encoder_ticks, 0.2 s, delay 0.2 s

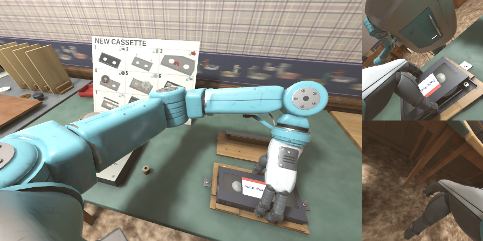R joints -34 39 30 144 40 -72 17, 300 -366 603, -28 0 -96, 96 0 -28, 96, tips 15 -12 123, 21 106 124, 4 106 125. L joints 97 16 -70 85 112 -101 -76, 481 33 778, -2 5 -100, 87 50 1, 83, tips 15 2 125, 21 -95 125, 4 -96 125. Torso joints 83. Base. Head 44 41. Camera 241 59 1137, 54 52 -66, 70 -72 0
1666,2491,2386,3685,2507,1225,2241,96,15,-12,123,21,106,124,4,106,125,3157,2227,1246,3011,3323,900,1184,83,15,2,125,21,-95,125,4,-96,125,83,0,0,2048,2552,2519

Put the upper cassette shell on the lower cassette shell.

1666,2491,2386,3684,2507,1225,2241,96,15,-12,123,21,106,124,4,106,125,3156,2227,1246,3010,3322,901,1183,82,16,3,125,21,-95,125,4,-96,125,83,0,0,2048,2551,2519
